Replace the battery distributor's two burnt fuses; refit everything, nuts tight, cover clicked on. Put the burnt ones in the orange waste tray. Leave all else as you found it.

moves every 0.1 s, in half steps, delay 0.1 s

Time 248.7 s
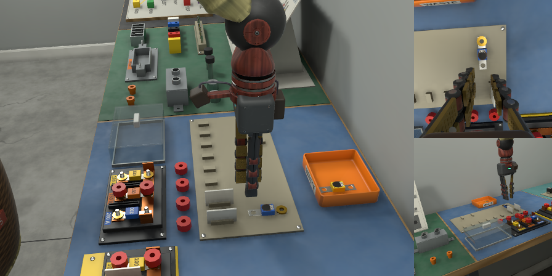C535 R516626399499600500505500400026e435486400

R558534503501508496500
R534542501
R512538500
R500522500500500498500
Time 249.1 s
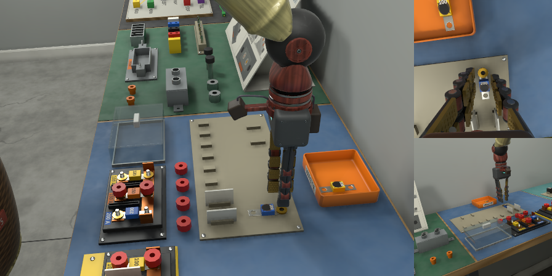C535 R528634400500600500500500400026e445497401

hold
hold
R496496497
hold
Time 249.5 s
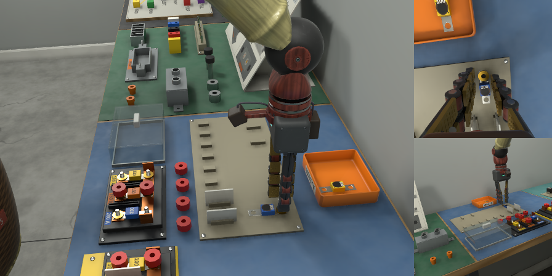C535 R528636400500600500500500400026e446499401

hold
R498506498
R498514498500502500500
R496518497
R498516498500502498500
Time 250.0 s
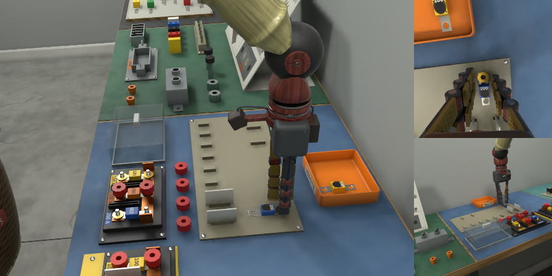C535 R528638400500600500500500400026e447501401

R498510498
hold
R496498499500502500490
R496498499500500500489
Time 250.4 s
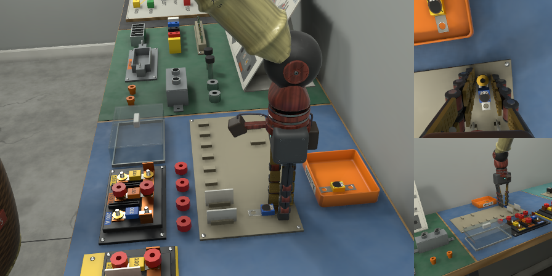C535 R528641400501600500499500400026e447502401

hold
hold
hold
hold
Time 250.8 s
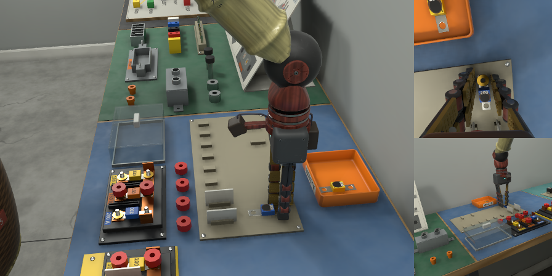C535 R528641400501600500499500400024e447502401

R498496498
hold
hold
hold
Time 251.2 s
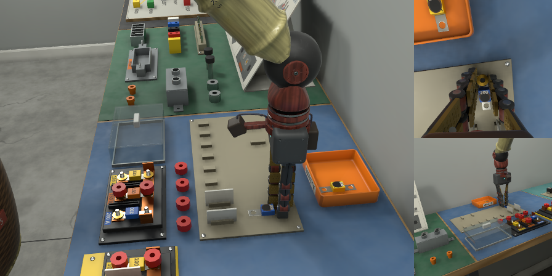C535 R528641400501600500499500400017e447502401

R498478500
R494458499500502500500
R482440497500510500500
R464438497502518500500
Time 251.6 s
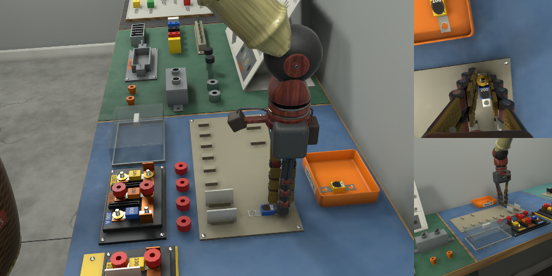C535 R528637400501600500498500400017e446500401

R446454494502526500500
R430476494500536500500
R418492494500544502500
R408498495500548502500
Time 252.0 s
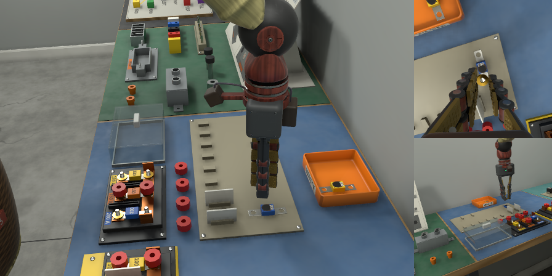C535 R517628399501600500479501402017e437488400

R402500494500550502500
R400500493500552502500
R402498494500552500500
R402500494502552500500
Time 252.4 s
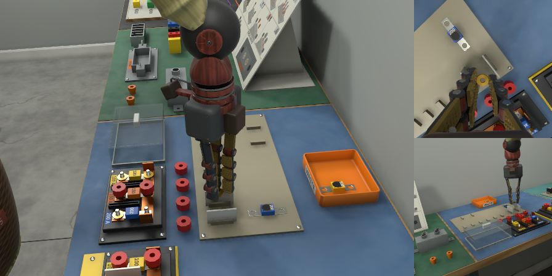C535 R497628398501600500444500417017e427480400

R406498492502550502500
R412500493500546502500
R426502495500538502500
R442504497500530502500
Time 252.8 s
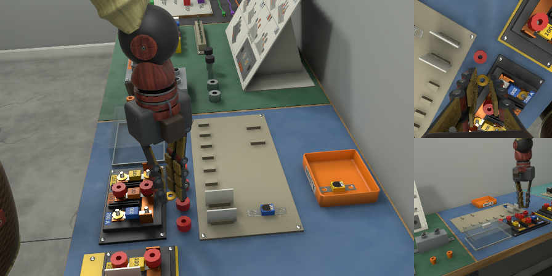C535 R477629397501600500417501444017e416473400

R464514497500518502500
R480524497500510502500
R490518499
hold
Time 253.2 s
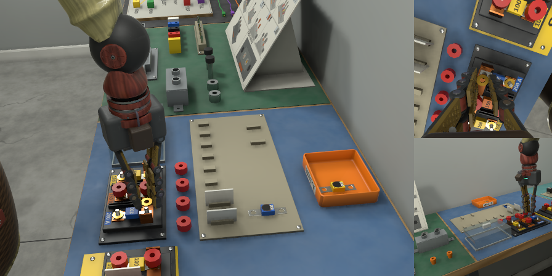C535 R468632397500600500409500458017e414473399

hold
R496496497
hold
hold
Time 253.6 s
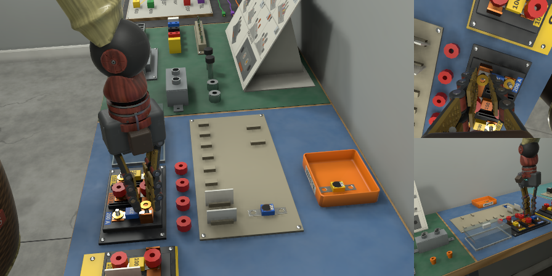C535 R468633397500600500409500458017e414473399

hold
R500498498
hold
hold
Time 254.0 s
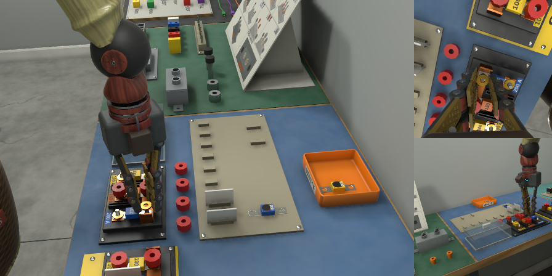C535 R468633397500600500409500458017e415473399

hold
R496498499
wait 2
R496498497
R496500497
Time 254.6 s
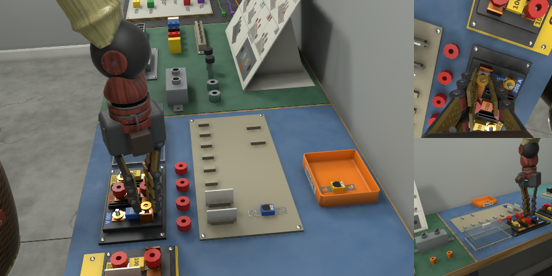C535 R468633397500600500409500458017e415473399

R498502498
R498502500
R498500500
hold
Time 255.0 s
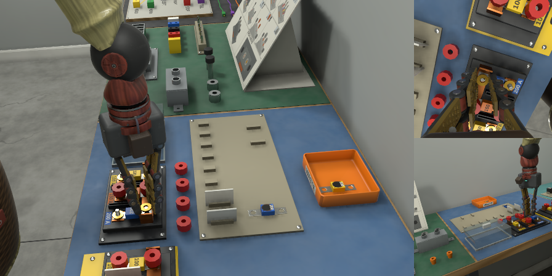C535 R468634397500600500409500458017e415474399

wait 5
R496496497500500498508
hold
hold
R498496500
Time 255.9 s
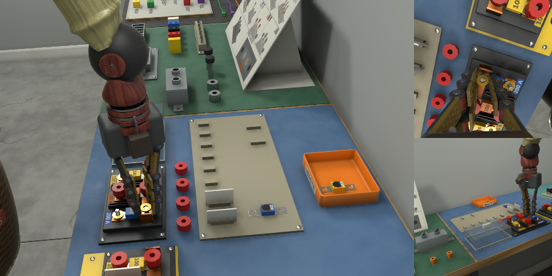C535 R468634397501600500409501458018e415474399

hold
hold
hold
hold
R500478498502498500500
